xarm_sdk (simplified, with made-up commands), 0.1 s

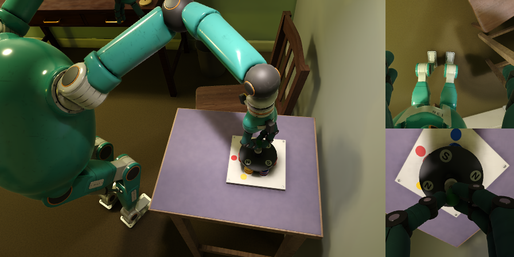R 268 -681 115, 0 -3 -100, 91 -40 2, 5, tips 0 -12 145, 12 11 146, -12 11 146. L 432 -77 208, 0 0 -100, 0 -100 0, 126, tips 0 75 145, 12 -74 147, -12 -74 147. Base. Camera -117 -849 768, 41 43 -80, 59 -79 -13
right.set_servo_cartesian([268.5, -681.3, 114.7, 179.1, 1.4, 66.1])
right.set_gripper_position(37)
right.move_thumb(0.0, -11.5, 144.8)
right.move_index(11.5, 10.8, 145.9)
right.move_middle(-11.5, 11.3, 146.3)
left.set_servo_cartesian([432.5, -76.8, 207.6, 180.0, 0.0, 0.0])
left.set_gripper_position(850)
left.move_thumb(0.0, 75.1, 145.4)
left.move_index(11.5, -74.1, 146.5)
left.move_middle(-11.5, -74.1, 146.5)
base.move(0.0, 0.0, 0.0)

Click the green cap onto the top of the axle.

right.set_servo_cartesian([268.7, -681.6, 109.9, 178.6, 2.9, 66.1])
right.set_gripper_position(0)
right.move_thumb(0.0, -1.9, 141.0)
right.move_index(11.5, 4.4, 143.8)
right.move_middle(-11.5, 3.0, 143.2)
left.set_servo_cartesian([432.5, -76.9, 207.6, 180.0, 0.0, 0.0])
base.move(0.1, 0.0, 0.0)
